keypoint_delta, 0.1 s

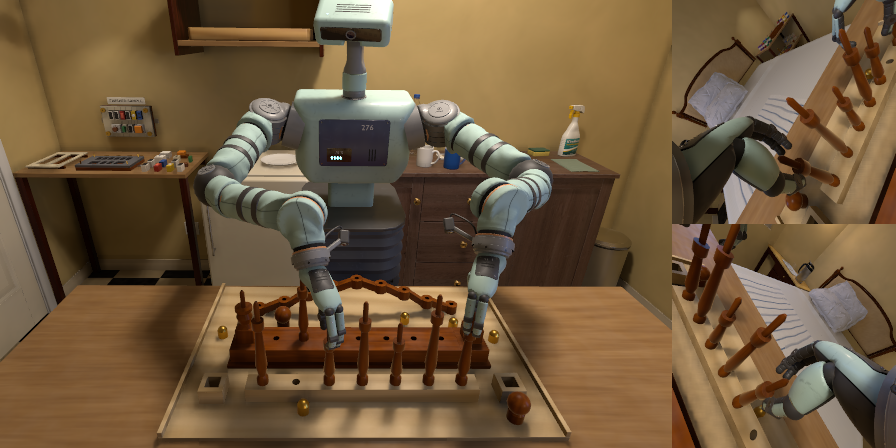R -8 457 544, 0 100 0, 35 0 -94, 35, tips 13 15 105, 20 63 106, 5 63 105. L 233 433 548, 0 100 0, 33 0 94, 35, tips 13 -15 104, 20 -63 105, 6 -63 105. Base. Camera 611, 0 42 91, 100 -1 0

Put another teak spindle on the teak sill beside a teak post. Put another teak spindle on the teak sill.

R500518500504499489497499510t500506500i500494500m500495500 L500517500496500491502500509t500495500i500505500m500505500 B500500500
